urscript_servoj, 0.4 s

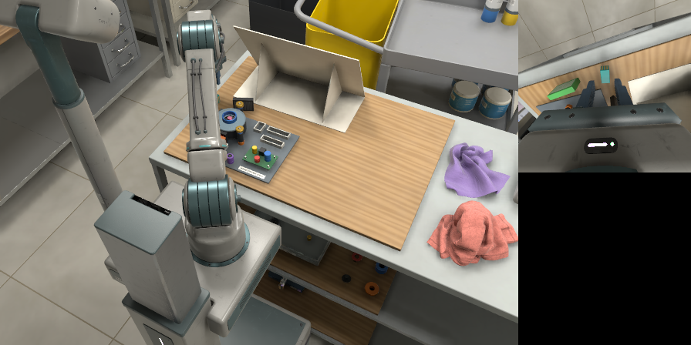R joints -33 52 1 72 -1 57 -44, 589 348 92, -1 0 -100, 98 -22 -1, 36. Torso joints 524. Base. Camera -467 -446 1180, 55 33 -77, 48 -88 -3
servoj([-0.5712, 0.9064, 0.0169, 1.2529, -0.0133, 0.9929, -0.7596])
rq_move(172)
set_torso([0.524])
set_base([0.000, 0.000, 0.0000])

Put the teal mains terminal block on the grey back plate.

servoj([-0.5729, 0.9244, 0.0159, 1.2634, -0.0149, 0.9545, -0.7512])
set_base([0.000, 0.000, 0.0001])
